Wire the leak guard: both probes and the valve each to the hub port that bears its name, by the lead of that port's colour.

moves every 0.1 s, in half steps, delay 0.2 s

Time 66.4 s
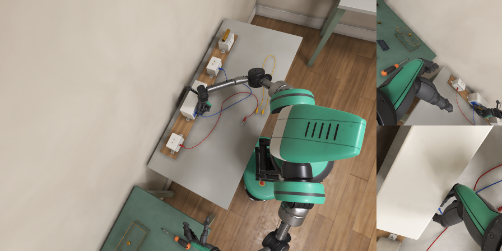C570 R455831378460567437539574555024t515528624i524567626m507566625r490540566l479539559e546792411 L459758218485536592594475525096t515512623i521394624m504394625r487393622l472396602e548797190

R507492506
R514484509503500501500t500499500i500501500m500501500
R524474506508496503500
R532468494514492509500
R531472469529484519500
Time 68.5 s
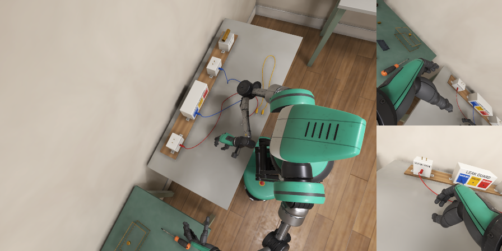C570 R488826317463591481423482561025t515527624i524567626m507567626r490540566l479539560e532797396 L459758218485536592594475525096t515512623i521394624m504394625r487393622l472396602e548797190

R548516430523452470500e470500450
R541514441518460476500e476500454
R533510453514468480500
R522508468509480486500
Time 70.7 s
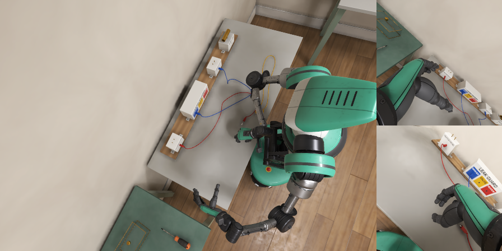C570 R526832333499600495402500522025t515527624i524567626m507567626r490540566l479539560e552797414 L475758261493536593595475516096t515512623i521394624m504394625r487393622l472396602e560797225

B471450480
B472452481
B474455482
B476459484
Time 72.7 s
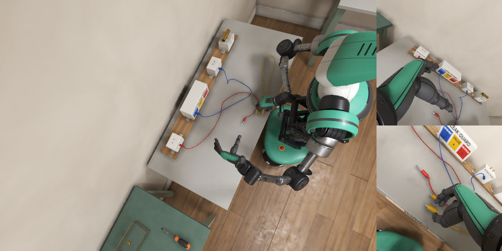C570 R559841379498600495405500531025t515527624i524567626m507567626r490540566l479539560e596799458 L500758313504536593597475505096t515512623i521394624m504394625r487393622l472396602e581797267

R500510500t500505499i499497499m500497499l500500499
R502510499499500498500t501511497i499494498m500495498r500500497l500500497
Rt502518495i499492497m499492497l501500497
Ri499493498r500500497
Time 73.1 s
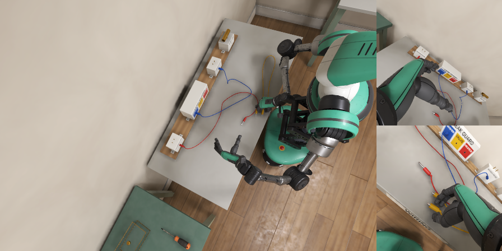C570 R558844379498600495404500529022t515527624i523564625m507565625r490540566l478539559e597800458 L500758313504536593597475505096t515512623i521394624m504394625r487393622l472396602e581797267

Rr500500497l501501498
Rr500500497l501500498
Rt501509497i500495499m500498500r500500497l500500498
Rm500497500r500500497l500500498
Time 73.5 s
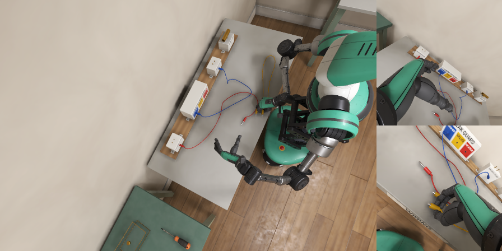C570 R559844378499600494404500529008t515536622i523560624m506559623r490540561l479540556e598800458 L500758313504536593597475505096t515512623i521394624m504394625r487393622l472396602e581797267

Rt501510497l500500498
Ri499494499m500497499r500501497l500501498
hold
hold
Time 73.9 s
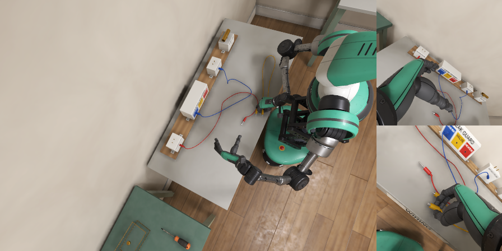C570 R558844378499600495404500529008t515536622i523559624m506558623r490540558l479540553e598800458 L500758313504536593597475505096t515512623i521394624m504394625r487393622l472396602e581797267

Rt501512497m500496499r499501499l500501499
R501502502
R500494500
R496476505500502500500t502512496i499493498m500495498r500502499l500501499e491488504
R491454515499506503500e489482509
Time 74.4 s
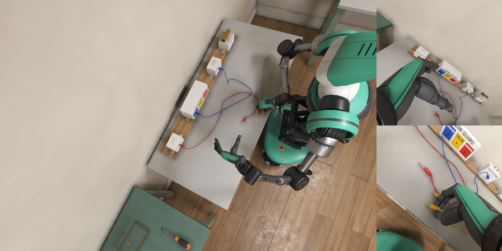C570 R559844378499600495404500529007t515537623i523560625m506558624r490541557l478541552e597800458 L500758313504536593597475505096t515512623i521394624m504394625r487393622l472396602e581797267

R481450541498516508500e503480527
R469462577496530517500e523482547
R459472605495542525500e539482560
R454476620494548528500e546482563
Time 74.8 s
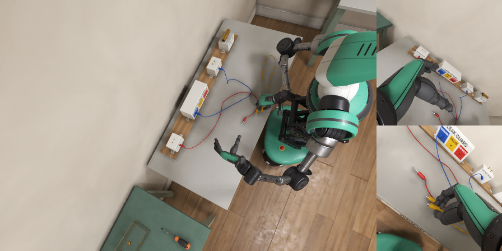C570 R556837382496600494406498534007t515537623i523560625m506559624r490543556l478542551e597797460 L500758313504536593597475505096t515512623i521394624m504394625r487393622l472396602e581797267

R453474626494550528500e548480559
R452474629493552526500e548480552
R456476631489552524500e550480548
R463480634484552520500e555476548
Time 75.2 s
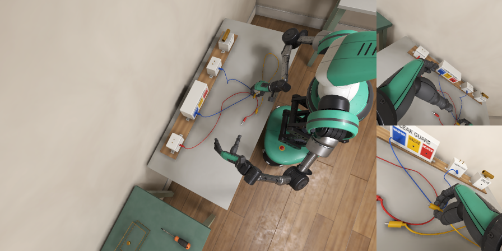C570 R546831406476597494424484563007t515537623i523560625m506558624r490543556l478542551e606793473 L500758313504536593597475505096t515512623i521394624m504394625r487393622l472396602e581797267

R473484639479552516500e562472548
R481486643473550510500e568466546
R491492644466548506500e574458547
R501496645458546501500e579448544
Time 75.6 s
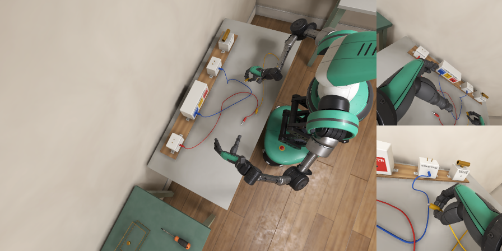C570 R537826438459591496459486590007t515537623i523560625m506558624r490543556l478542551e621786486 L500758313504536593597475505096t515512623i521394624m504394625r487393622l472396602e581797267

R512500643450542497500e583442539
R519502640446540494500e583438532
R524506632445536493500e572440522
R526506621448532493500
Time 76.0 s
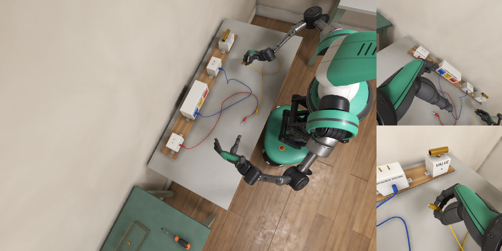C570 R538825468455587480490517598007t515537623i523560625m506558624r490543556l478542551e638775494 L500758313504536593597475505096t515512623i521394624m504394625r487393622l472396602e581797267

R524506603453528494500
R521504584463522495500
R514504562473516496500
R509502539482510498500
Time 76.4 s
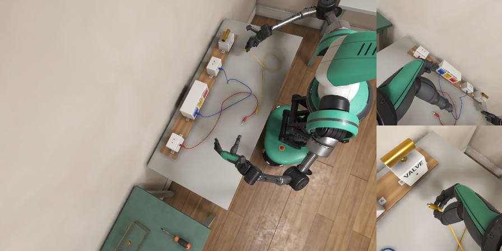C570 R543826491452578460512551585007t515537623i523560625m506558624r490543556l478542551e648766496 L500758313504536593597475505096t515512623i521394624m504394625r487393622l472396602e581797267

R506502520
R503500508497502499500
hold
hold
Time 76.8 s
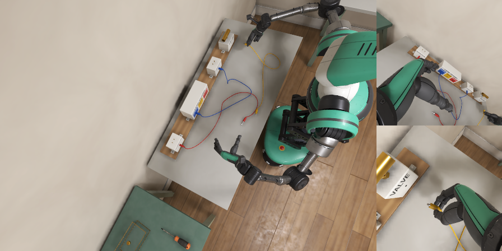C570 R544826498450574455518560578007t515537623i523560625m506558624r490543556l478542551e648765496 L500758313504536593597475505096t515512623i521394624m504394625r487393622l472396602e581797267

hold
hold
R497502502499500496500
R491504504499502491500
R477506505496506483500
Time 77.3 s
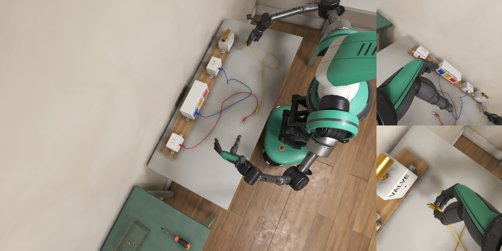C570 R544826498450574455518560578007t515537623i523560625m506558624r490543556l478542551e648765496 L500758313504536593597475505096t515512623i521394624m504394625r487393622l472396602e581797267

R467508507495508474500
R454510511495512467500
R445514514495514463500
R442514517494512466500
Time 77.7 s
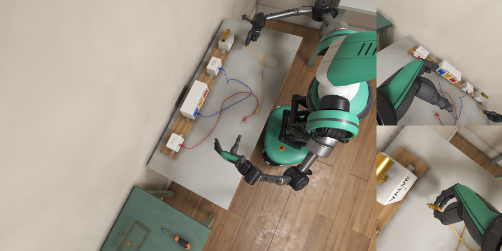C570 R541828499458578454528559576007t515537623i523560625m506558624r490543556l478542551e639771495 L500758313504536593597475505096t515512623i521394624m504394625r487393622l472396602e581797267

R446512516495508474500
R462506515498504487500
R478504510501502494500
R490502507
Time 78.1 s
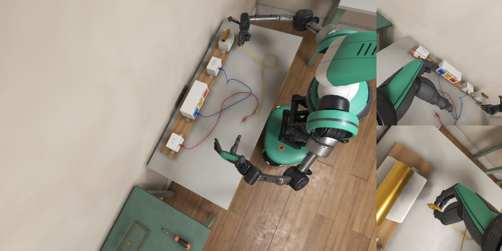C570 R530831503473584453547554570007t515537623i523560625m506558624r490543556l478542551e614777487 L499758313504536593597475505096t515512623i521394624m504394625r487393622l472396602e581797267

hold
hold
hold
R498498501
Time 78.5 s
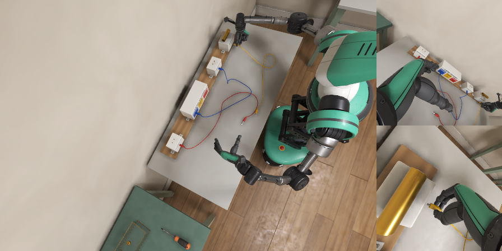C570 R527831504475585453549553569007t515537623i523560625m506558624r490543556l478542551e608776484 L500758313504536593597475505096t515512623i521394624m504394625r487393622l472396602e581797267

R496498505
R492500505
R490500507
R490500507
R492500505
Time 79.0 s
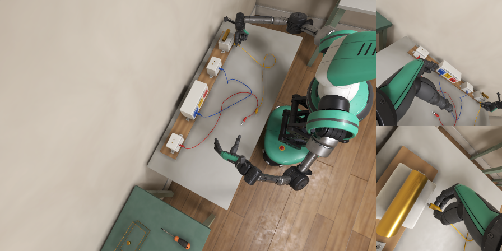C570 R525831505474585453549553569007t515537623i523560625m506558624r490543556l478542551e606776483 L500758313504536593597475505096t515512623i521394624m504394625r487393622l472396602e581797267

R492500505
R493498504
R493498504
R495500503
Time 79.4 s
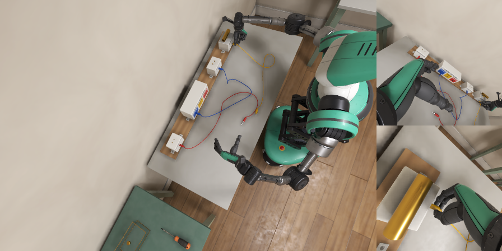C570 R524832506474585453549553569007t515537623i523560625m506558624r490543556l478542551e604775482 L500758313504536593597475505096t515512623i521394624m504394625r487393622l472396602e581797267

R495500503
R492498503
hold
hold
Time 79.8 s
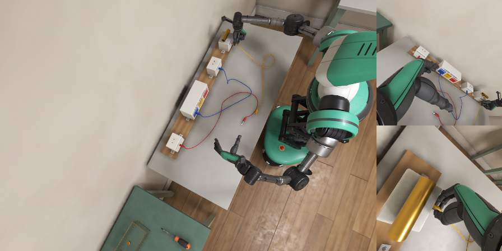C570 R523832507475585453549553569007t515537623i523560625m506558624r490543556l478542551e602775481 L500758313504536593597475505096t515512623i521394624m504394625r487393622l472396602e581797267

R500500500
hold
hold
hold
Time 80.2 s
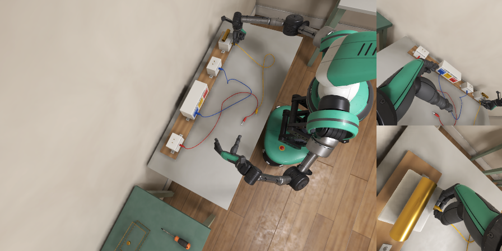C570 R522831507475585453549553569007t515537623i523560625m506558624r490543556l478542551e602774480 L500758313504536593597475505096t515512623i521394624m504394625r487393622l472396602e581797267

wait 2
R494500499t502515494i499491497m500493497
R492502498t502518494i499490497m500492497
R488500500t503518493
R487498502i498489496m499491496
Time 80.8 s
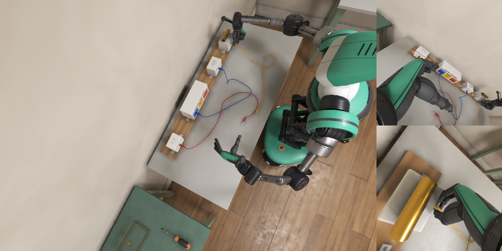C570 R522832507475585453549553569007t515537623i523560625m506558624r490543556l478542551e602774480 L500758313504536593597475505096t515512623i521394624m504394625r487393622l472396602e581797267

R486496500
R484496501
R484496501
R484496501
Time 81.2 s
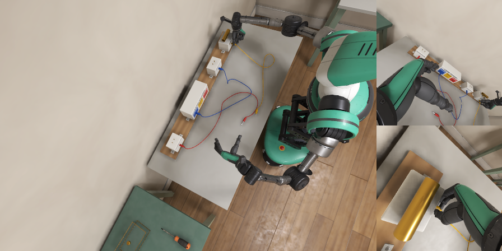C570 R521832507475585453549553569006t514538623i523561625m505559624r490543556l478542551e599774478 L500758313504536593597475505096t515512623i521394624m504394625r487393622l472396602e581797267

hold
hold
hold
hold
